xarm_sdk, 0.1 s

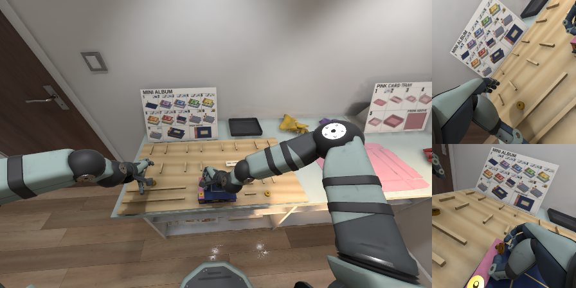R 471 34 52, 0 53 -85, 100 1 0, 19, tips 14 17 91, 14 61 92, 5 36 62, -9 34 55. L 457 247 117, -1 1 -100, -100 -1 1, 81, tips 13 25 94, 18 -104 95, 4 -105 96, -11 -105 93. Base. Camera 135 -4 615, 71 -4 -71, -6 -100 0
right.set_servo_cartesian([470.8, 33.6, 52.1, -179.9, -32.0, 90.4])
right.set_gripper_position(201)
right.move_thumb(13.9, 17.2, 90.7)
right.move_index(14.0, 61.3, 91.7)
right.move_middle(4.8, 36.4, 62.1)
right.move_ring(-8.5, 34.0, 55.2)
left.set_servo_cartesian([457.4, 247.4, 116.9, 179.3, 0.4, -89.5])
left.set_gripper_position(850)
left.move_thumb(13.1, 25.5, 93.8)
left.move_index(18.0, -103.7, 95.0)
left.move_middle(3.7, -105.0, 95.7)
left.move_ring(-10.9, -105.0, 92.5)
base.move(0.0, 0.0, 0.0)

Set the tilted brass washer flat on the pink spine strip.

right.set_servo_cartesian([470.8, 33.6, 52.2, -179.9, -32.0, 90.4])
right.set_gripper_position(142)
right.move_thumb(13.9, 21.7, 90.7)
right.move_index(14.0, 56.8, 91.7)
right.move_middle(4.8, 36.6, 61.6)
right.move_ring(-8.5, 34.0, 54.4)
left.set_servo_cartesian([457.6, 247.6, 116.8, 179.3, 0.4, -89.5])
left.move_thumb(13.0, 26.0, 93.7)
left.move_index(17.9, -103.0, 94.7)
left.move_ring(-10.8, -104.2, 93.2)
base.move(-0.1, 0.1, 0.0)
